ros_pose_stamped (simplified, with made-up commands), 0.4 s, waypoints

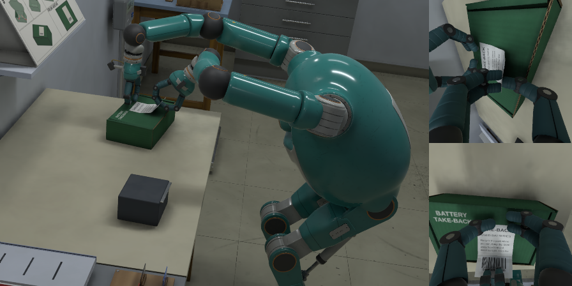R 668 -117 84, 1 0 -100, -17 -99 0, 17, tips 0 -17 133, 12 17 136, -12 18 136. L 575 -80 99, 65 -5 -76, -73 21 -65, 0, tips 0 8 129, 12 -4 130, -12 -4 130. Base. Camera 555 1822 972, -8 -88 -46, -99 4 11
right_pose: {position: {x: 0.6682, y: -0.1166, z: 0.0836}, orientation: {x: -0.997, y: 0.083, z: -0.004, w: 0.001}}
right_gripper: {position: 0.0170}
right_thumb: {thumb_x: 0.0000, thumb_y: -0.0166, thumb_z: 0.1333}
right_index: {index_x: 0.0115, index_y: 0.0167, index_z: 0.1355}
right_middle: {middle_x: -0.0115, middle_y: 0.0184, middle_z: 0.1364}
left_pose: {position: {x: 0.5750, y: -0.0803, z: 0.0992}, orientation: {x: -0.581, y: 0.735, z: -0.237, w: 0.258}}
left_gripper: {position: 0.0000}
left_thumb: {thumb_x: 0.0000, thumb_y: 0.0085, thumb_z: 0.1291}
left_index: {index_x: 0.0115, index_y: -0.0037, index_z: 0.1304}
left_middle: {middle_x: -0.0115, middle_y: -0.0038, middle_z: 0.1300}
base: {forward: 0.0000, left: 0.0000, turn_left: 0.000}

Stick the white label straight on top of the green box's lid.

right_pose: {position: {x: 0.6781, y: -0.1191, z: 0.0814}, orientation: {x: -0.997, y: 0.079, z: -0.004, w: 0.001}}
right_gripper: {position: 0.0047}
right_thumb: {thumb_x: 0.0000, thumb_y: -0.0111, thumb_z: 0.1293}
right_index: {index_x: 0.0115, index_y: 0.0100, index_z: 0.1310}
right_middle: {middle_x: -0.0115, middle_y: 0.0104, middle_z: 0.1314}
left_pose: {position: {x: 0.5752, y: -0.0801, z: 0.0989}, orientation: {x: -0.581, y: 0.735, z: -0.236, w: 0.258}}
left_thumb: {thumb_x: 0.0000, thumb_y: -0.0046, thumb_z: 0.1190}
left_index: {index_x: 0.0115, index_y: 0.0075, index_z: 0.1220}
left_middle: {middle_x: -0.0115, middle_y: 0.0078, middle_z: 0.1225}
base: {forward: 0.0000, left: 0.0001, turn_left: 0.000}
